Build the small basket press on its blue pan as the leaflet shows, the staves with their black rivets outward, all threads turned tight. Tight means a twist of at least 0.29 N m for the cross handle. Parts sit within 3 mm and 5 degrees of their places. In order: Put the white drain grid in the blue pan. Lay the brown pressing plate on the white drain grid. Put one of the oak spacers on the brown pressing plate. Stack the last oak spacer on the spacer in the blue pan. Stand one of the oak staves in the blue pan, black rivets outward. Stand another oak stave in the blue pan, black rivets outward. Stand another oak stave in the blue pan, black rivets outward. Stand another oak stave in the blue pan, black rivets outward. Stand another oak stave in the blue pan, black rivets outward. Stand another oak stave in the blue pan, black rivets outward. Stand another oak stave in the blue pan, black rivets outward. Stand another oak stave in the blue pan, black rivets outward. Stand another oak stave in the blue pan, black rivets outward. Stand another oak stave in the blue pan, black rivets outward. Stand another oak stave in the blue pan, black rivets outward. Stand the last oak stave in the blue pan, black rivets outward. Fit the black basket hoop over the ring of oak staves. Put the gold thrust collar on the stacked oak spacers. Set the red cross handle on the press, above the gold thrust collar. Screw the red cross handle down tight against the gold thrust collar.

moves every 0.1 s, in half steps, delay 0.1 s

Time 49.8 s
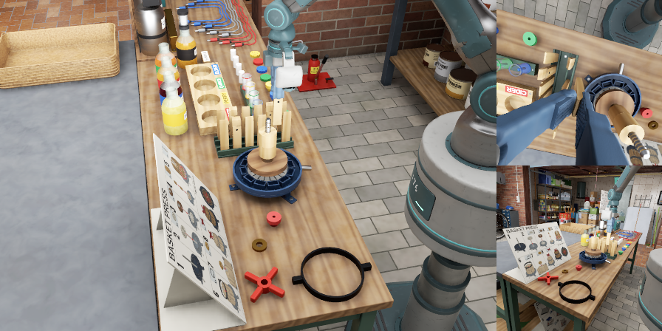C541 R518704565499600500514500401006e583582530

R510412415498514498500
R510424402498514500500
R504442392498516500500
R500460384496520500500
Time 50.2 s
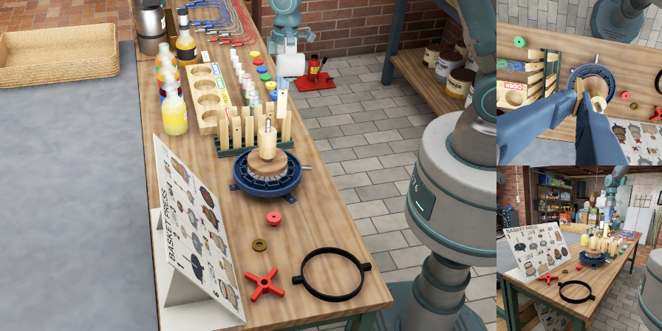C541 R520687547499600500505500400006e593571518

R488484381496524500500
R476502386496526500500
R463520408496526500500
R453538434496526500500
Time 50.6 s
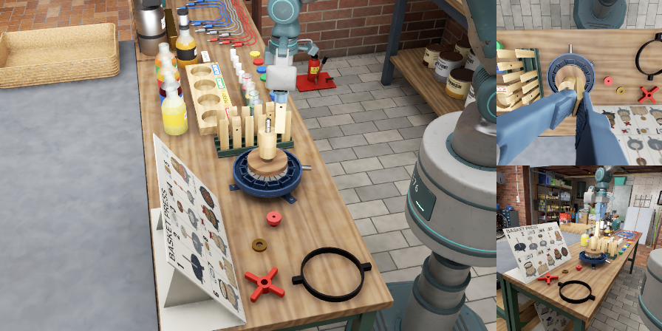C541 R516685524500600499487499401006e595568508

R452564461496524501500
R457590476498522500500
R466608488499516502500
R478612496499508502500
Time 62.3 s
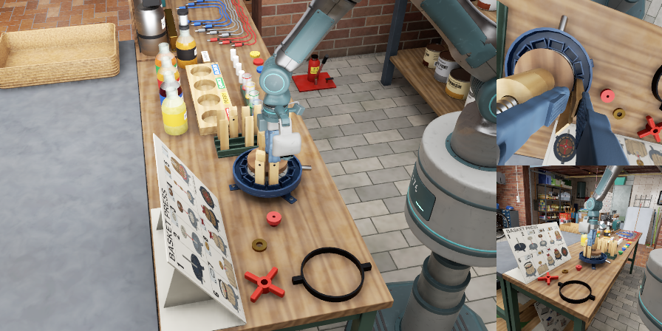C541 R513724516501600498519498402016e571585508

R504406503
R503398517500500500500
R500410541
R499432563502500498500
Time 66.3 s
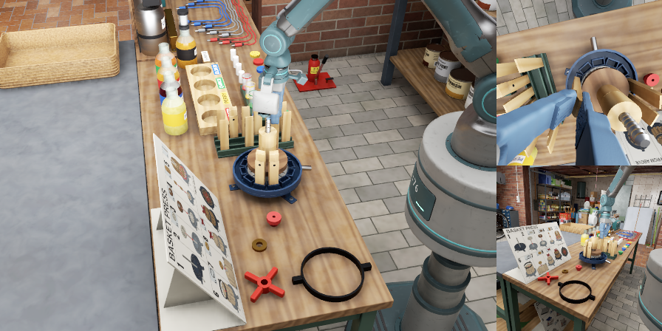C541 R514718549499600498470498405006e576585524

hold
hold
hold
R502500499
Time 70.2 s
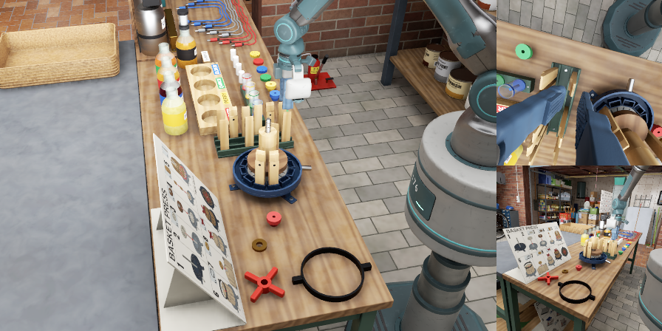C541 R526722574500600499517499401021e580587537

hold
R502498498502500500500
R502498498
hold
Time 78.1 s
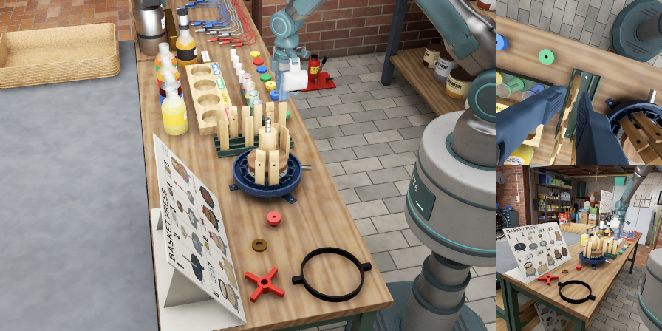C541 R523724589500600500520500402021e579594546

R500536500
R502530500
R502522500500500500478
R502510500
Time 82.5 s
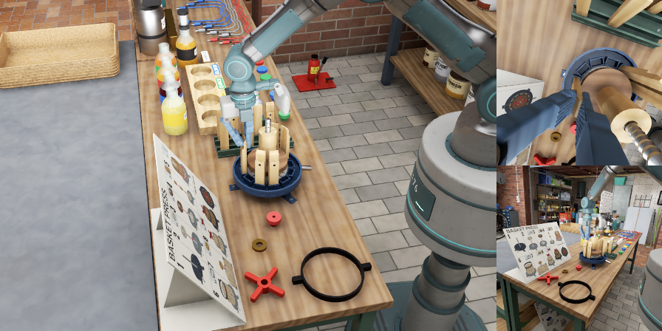C541 R494723530504600500598496519006e562596514

R502508498
R502508498
hold
R502498498
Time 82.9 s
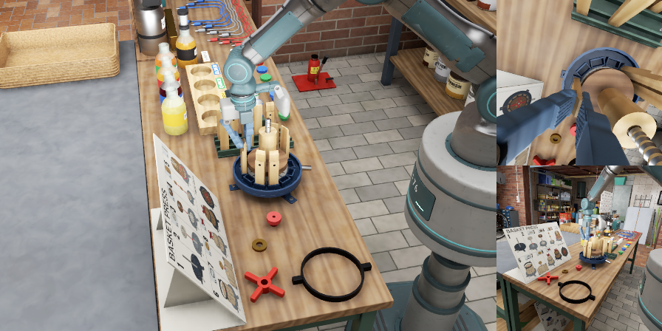C541 R494724530504600500598496520006e562597514

hold
hold
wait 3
R502498498500500500510
hold
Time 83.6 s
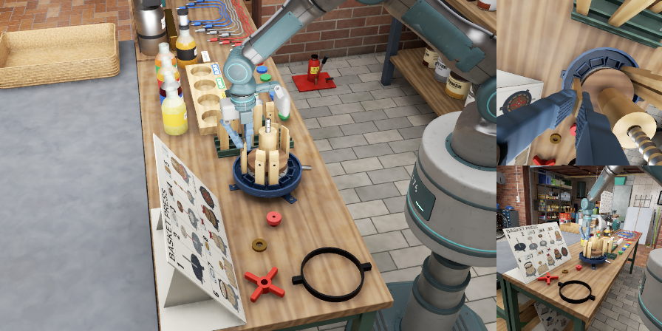C541 R494724530504600500598496519006e562597514

hold
hold
R504484499
R506460499
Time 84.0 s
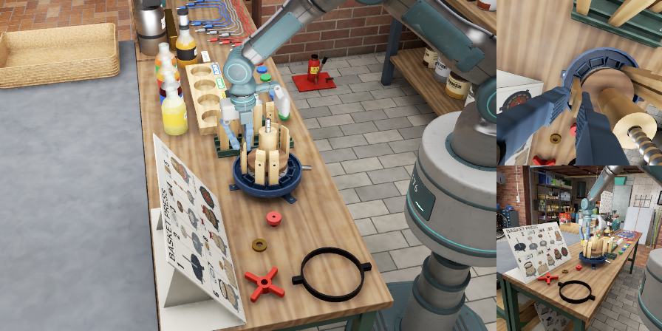C541 R494724530504600500598496519016e562597514

R509440504500504500505
R512438513500510500500
R518446534500524500500
R524454559500542502500
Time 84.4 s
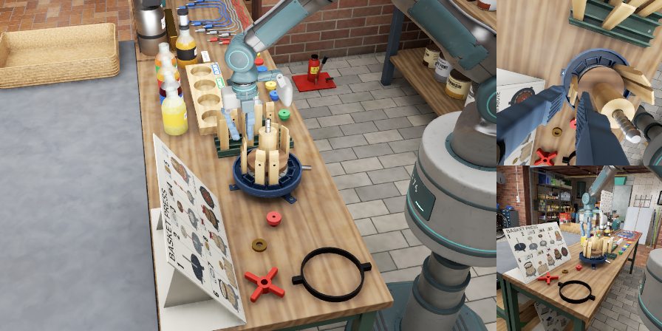C541 R495715531504600500599496516021e566592514

R531462578500556502500
R535474587500562502500
R533488592500564500500
R531500594502562500500
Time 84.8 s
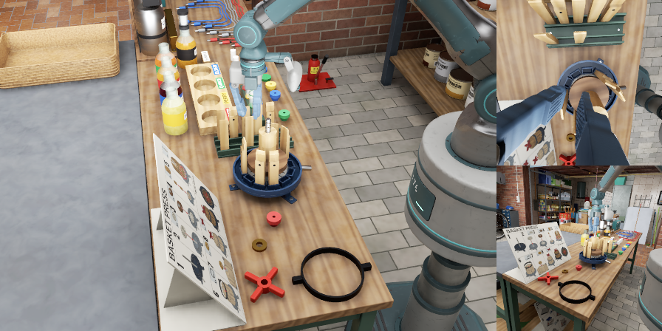C541 R501707546502600499598497480021e572587521

R531516595503562501500
R531532598503562501500
R531542598501564502500
R526542593501564502500
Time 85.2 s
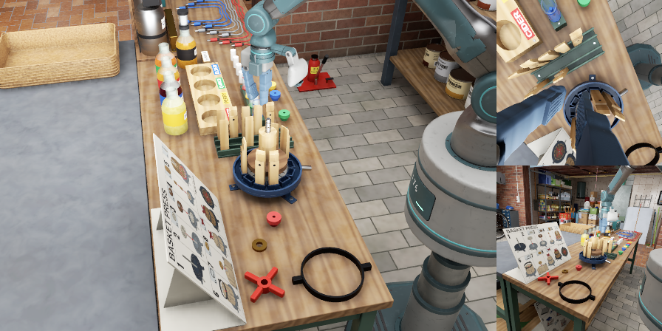C541 R507711566501600498579498438021e574590532

R526536581503562500500
R524532566504562501500
R520526548503556502500
R511522528502546501500
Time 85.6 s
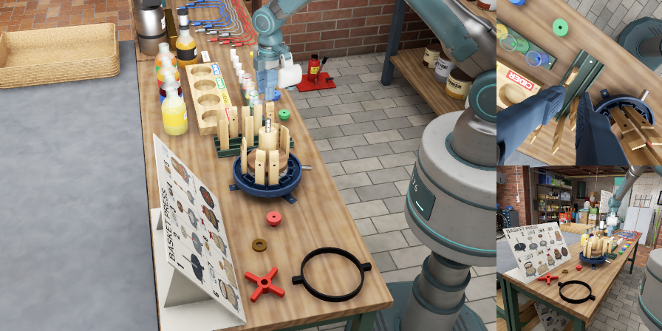C541 R512719584500600499543499410021e574596542

R507514511502530501500
R504506501502514501500
hold
hold
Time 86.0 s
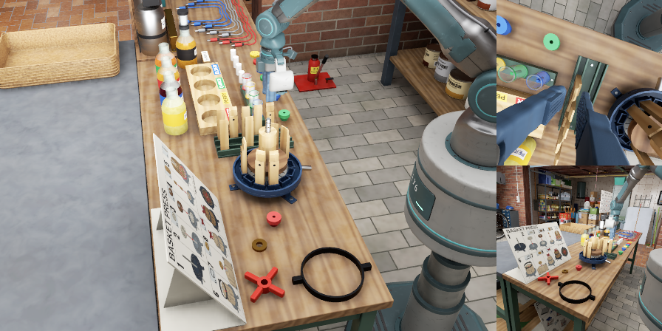C541 R513723588500600500520500402021e574599545

hold
R500512498
R500526498
R500536498
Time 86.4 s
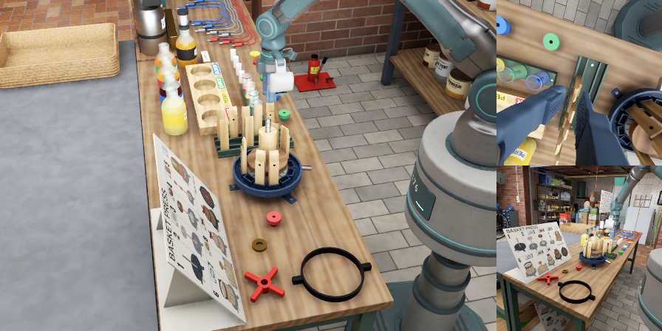C541 R513725588500600500520500402021e574599545

R502536500
R502530500
R502522502500500500478
hold
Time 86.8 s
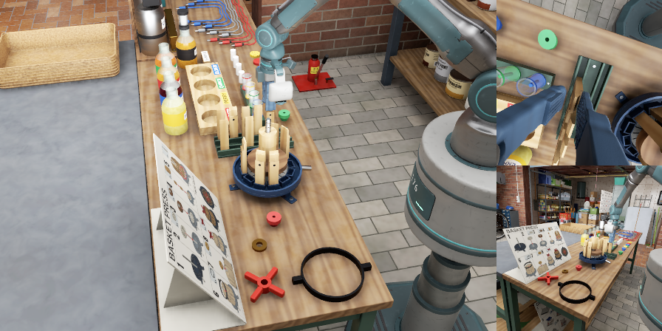C541 R513733588500600500520500402021e571604547

hold
hold
R502492498
R502470498
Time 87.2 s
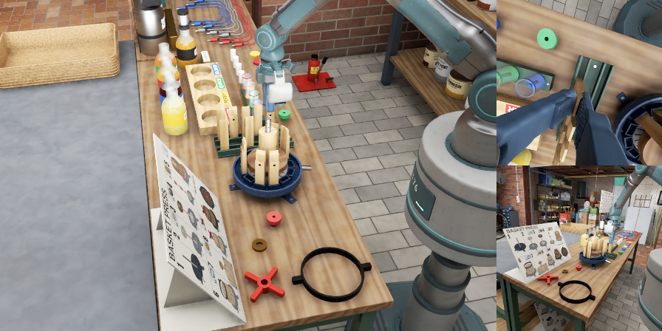C541 R513733589500600499520499402006e571605547

R503444497
R509436486502494500500
R519448467500486500500
R535464438498478500500
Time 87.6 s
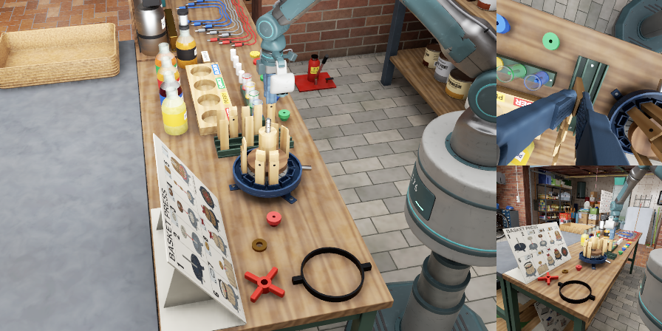C541 R514724587500600500523500403006e574599545

R549476416498472499500
R562482400499472498500
R568484397499474497500
R566484396498476499500
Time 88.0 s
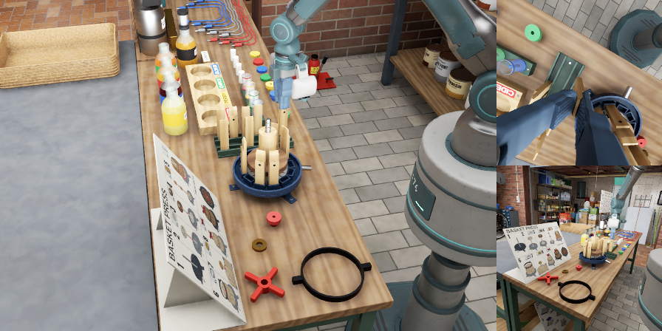C541 R524719569500600500541500409006e580587536

R560486394496478498500
R551486389496480498500
R536486384497482498500
R510486388498484499500
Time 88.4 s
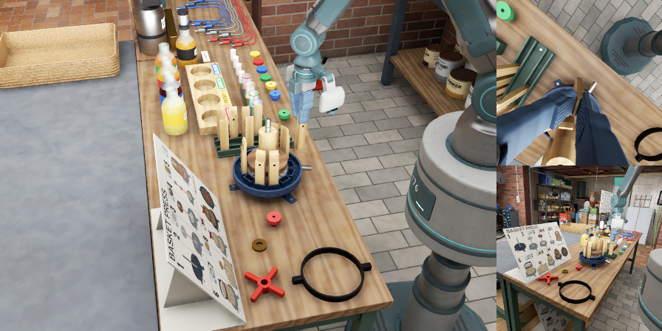C541 R536717547500600499555499416006e586577525

R483490397498486499500
R452496406497488498500
R430504416496490499500
R432512438497490500500
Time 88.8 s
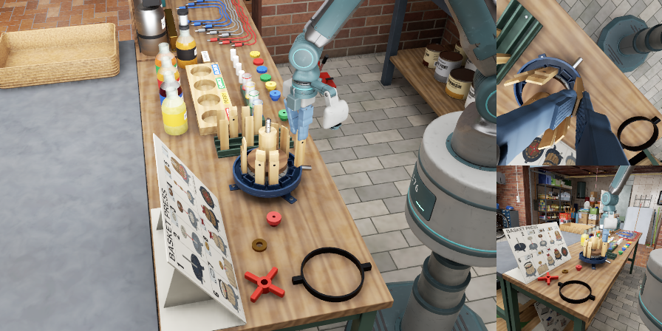C541 R530715527502600499563498422006e586575513

R451518462499492502500
R476512482
R493502493
hold
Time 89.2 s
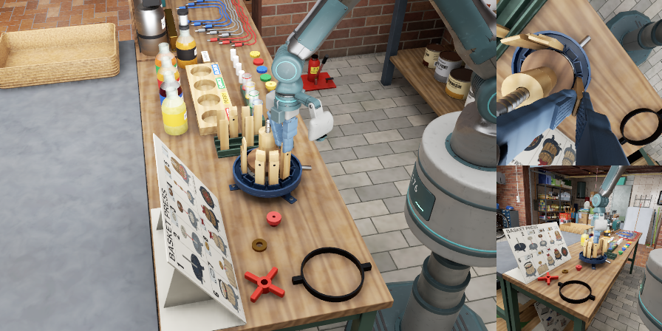C541 R521719520502600498566497425006e578579509

hold
hold
R500502500
R501508499
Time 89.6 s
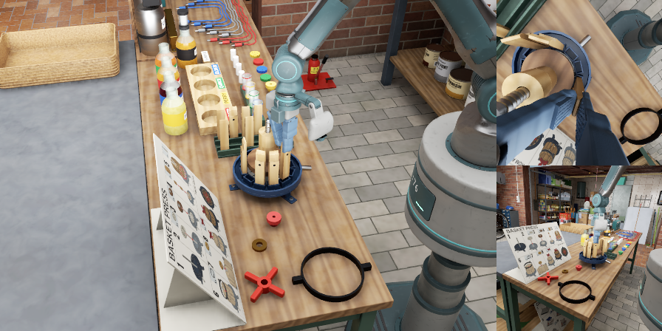C541 R521719520501600498566497425006e578579509

R501510499499500499500
R501508499
R501508499
R501510499
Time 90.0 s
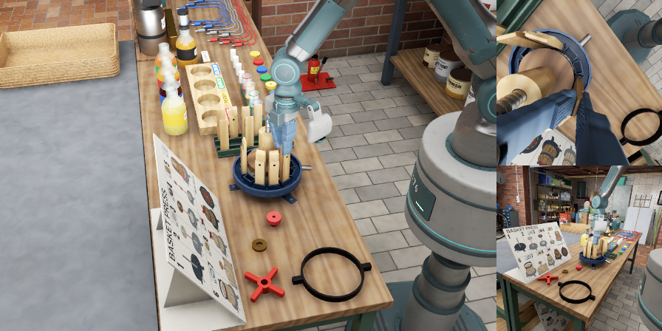C541 R521721520502600497566496425006e577581510

R501510499
R503508500
R503508500
R503508497
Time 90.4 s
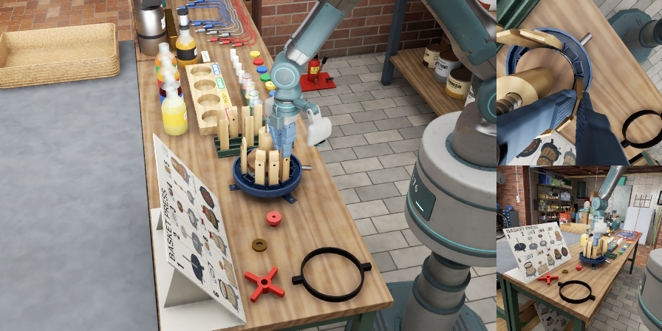C541 R521723520502600497566496425006e575582510

R503504497
R501498499
hold
hold
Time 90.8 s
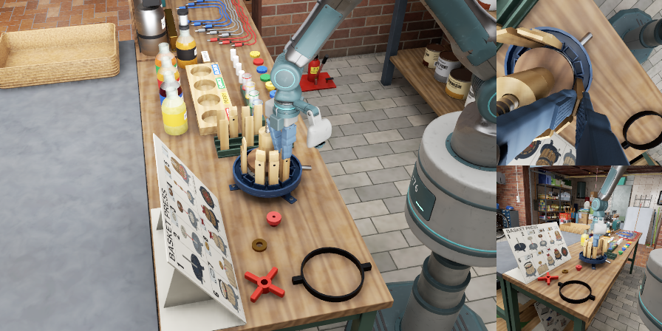C541 R521724520502600497566496425006e574583510

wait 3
R503498500500500500510
hold
hold
R503498497
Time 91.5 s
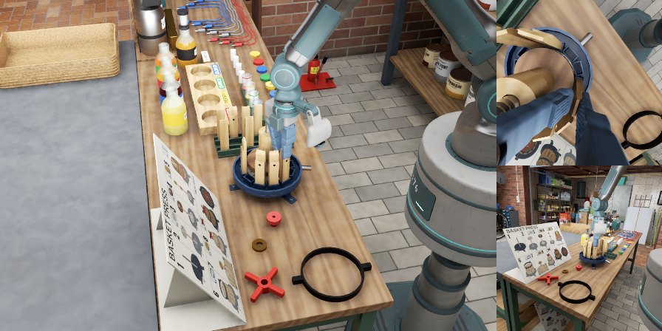C541 R521724520502600497566496425016e574583510

hold
R503480497
R504454496501500501505
R510436501501502501500
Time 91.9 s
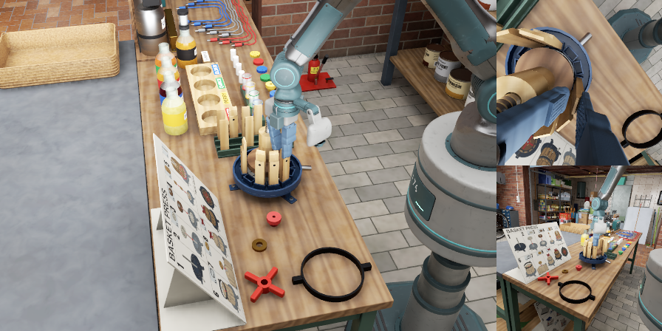C541 R521722520502600497566496425020e575582510

R515432510500504500500
R515438535500510500500
R513448559500518500500
R502464579503524500500
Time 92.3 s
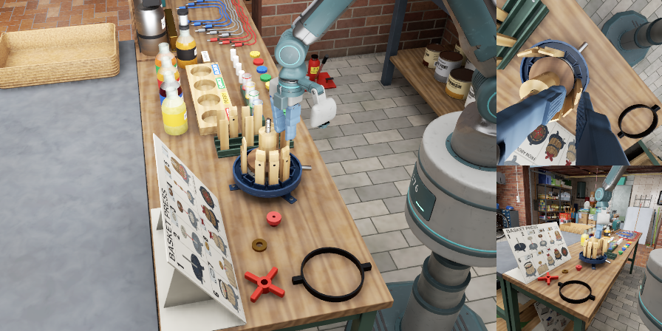C541 R523709524501600498562497422021e584575510

R484478593503526500500
R464496597503526500500
R448512595502526501500
R438526589502524501500
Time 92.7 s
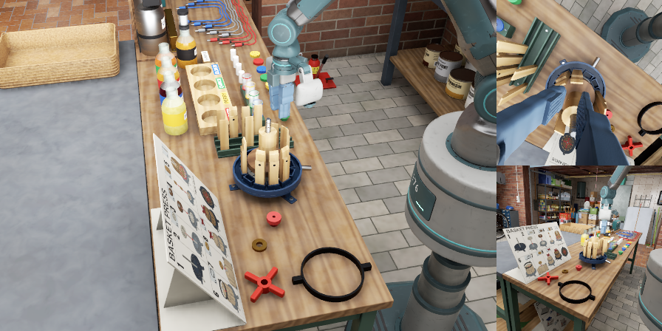C541 R519706543501600498546498411021e585576518

R434534586502522501500
R432542579504522502500
R431550574504522501500
R443552558504520501500
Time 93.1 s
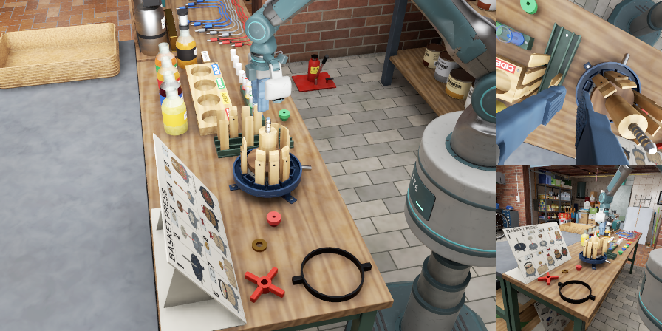C541 R504714561501600498531498405021e573589529

R460550542503518503500
R480534521503512503500
hold
R500500498502502502500
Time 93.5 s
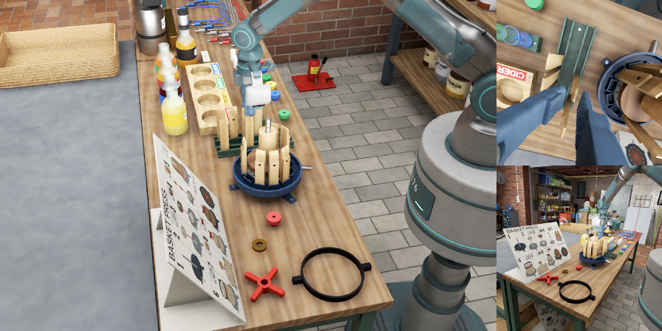C541 R497723569501600499520499402021e565602535

hold
hold
R500506498
R501520496
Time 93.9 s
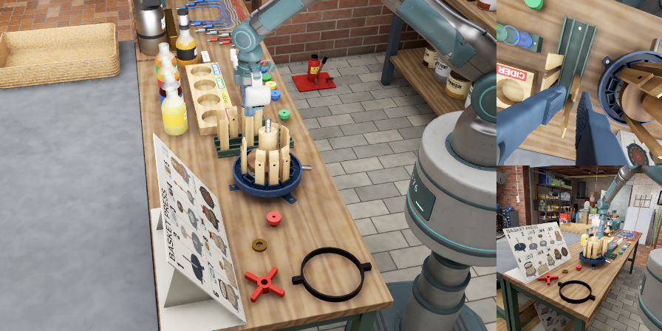C541 R497723569500600500520500402021e565602535

R503534496
R502538498
R502532500
R502524502500500500478
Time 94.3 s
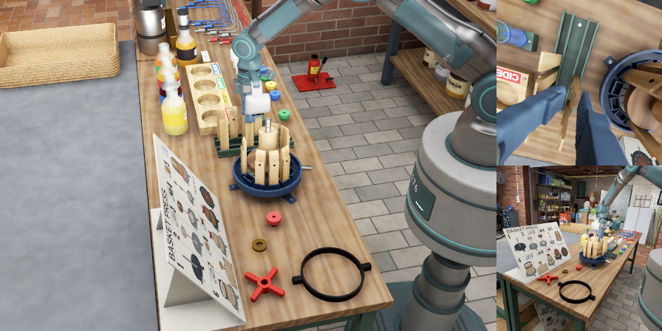C541 R496731569500600500520500402021e563605536

R502514502
R502504500
hold
hold
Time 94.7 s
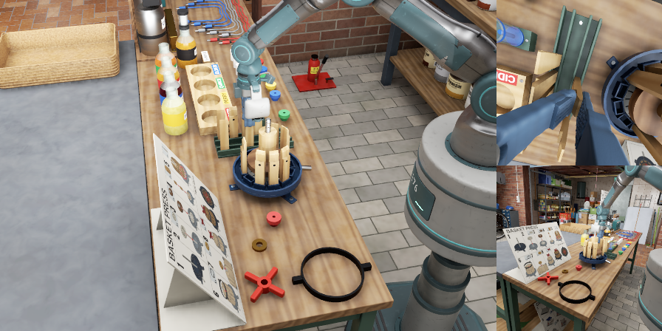C541 R496734570500600500520500402007e562608537

hold
hold
R502478498
R502452498
R501426486502486500500
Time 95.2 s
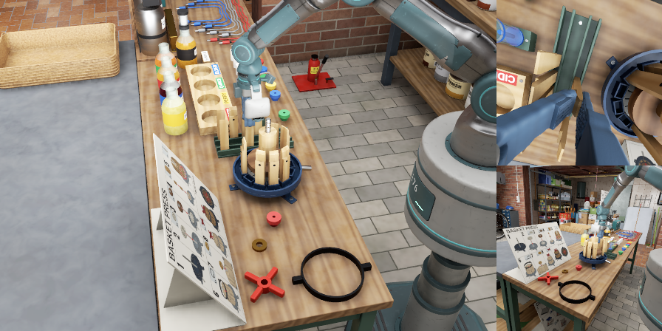C541 R496733570500600500520499402006e562607537

R496414469500468500500
R494418447498450500500
R493432430498440499500
R495460417498434499500
